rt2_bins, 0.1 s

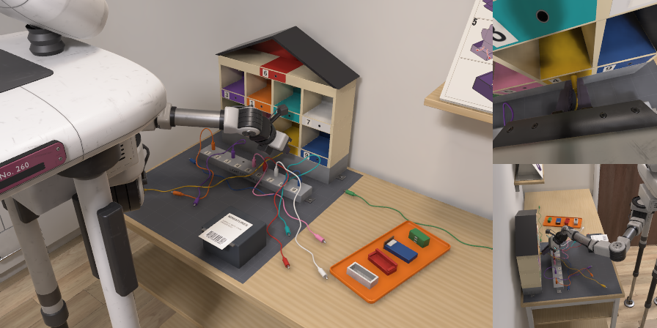R 860 34 83, 71 0 -71, 0 -100 0, 10. Base. Camera -218 -740 865, 64 55 -53, 64 -77 -2

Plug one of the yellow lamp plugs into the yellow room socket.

0 128 128 128 128 128 128 195 128 128 128
